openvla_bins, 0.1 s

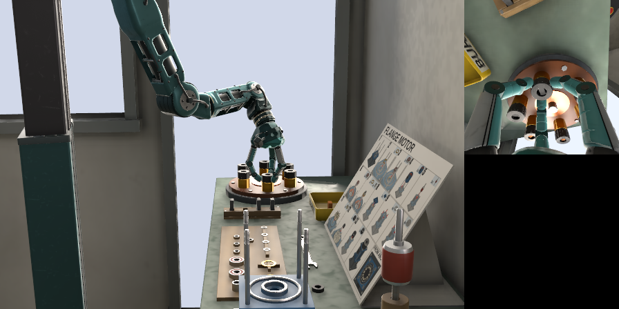R 104 64 1629, 2 97 23, -64 -16 75, 32, tips 0 -25 151, 22 12 151, -21 12 152. Camera 505, -2 -97 -23

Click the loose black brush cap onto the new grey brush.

128 124 127 128 128 128 59 128 127 128 129 129 128 127 129 128
